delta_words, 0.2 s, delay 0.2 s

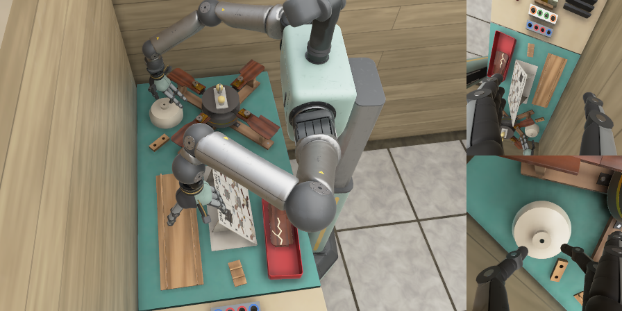R -326 1440 1281, 3 100 0, 93 -3 -38, 54, tips 0 -36 145, 23 101 131, 0 35 147, -23 103 129. L -106 1046 511, 0 100 0, -93 0 -37, 126, tips 0 76 145, 23 -74 147, 0 -74 147, -23 -74 147. Base. Camera 1565, 0 83 56, 100 0 0

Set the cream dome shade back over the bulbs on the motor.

R left 2 down 8 tipaway 0 open 1t500500500i500503497m500500500r500500500 L right 0 B500500500
